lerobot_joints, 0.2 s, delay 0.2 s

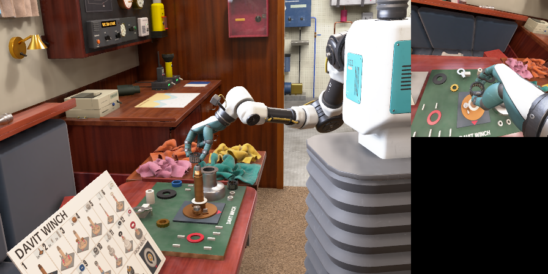R joints -13 45 127 17 -68 78, 429 -357 224, 30 32 -90, 74 -67 1, 34, tips 15 23 124, 24 71 125, 6 71 125, -10 43 56, -22 42 50. Torso joints 405. Base. Camera 478 971 677, -6 -96 -28, -100 7 -4
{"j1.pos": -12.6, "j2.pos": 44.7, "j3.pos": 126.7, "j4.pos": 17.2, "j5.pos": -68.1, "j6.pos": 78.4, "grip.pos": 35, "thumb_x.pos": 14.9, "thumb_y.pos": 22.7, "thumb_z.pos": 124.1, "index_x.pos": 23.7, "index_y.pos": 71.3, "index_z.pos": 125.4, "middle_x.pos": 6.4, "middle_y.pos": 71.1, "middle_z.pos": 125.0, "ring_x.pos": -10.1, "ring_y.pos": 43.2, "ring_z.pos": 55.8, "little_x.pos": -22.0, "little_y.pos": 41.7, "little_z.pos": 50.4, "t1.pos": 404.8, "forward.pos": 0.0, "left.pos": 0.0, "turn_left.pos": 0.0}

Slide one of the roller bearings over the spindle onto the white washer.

{"j1.pos": -15.4, "j2.pos": 44.5, "j3.pos": 124.3, "j4.pos": 16.0, "j5.pos": -63.8, "j6.pos": 78.9, "grip.pos": 20, "thumb_x.pos": 15.9, "thumb_y.pos": 32.7, "thumb_z.pos": 122.1, "index_x.pos": 22.7, "index_y.pos": 65.3, "index_z.pos": 124.4, "middle_x.pos": 6.4, "middle_y.pos": 67.1, "middle_z.pos": 124.0, "ring_x.pos": -10.2, "ring_y.pos": 43.5, "ring_z.pos": 55.6, "little_x.pos": -21.6, "little_y.pos": 41.7, "little_z.pos": 50.3, "t1.pos": 404.7, "forward.pos": -0.1, "left.pos": 0.0, "turn_left.pos": 0.0}
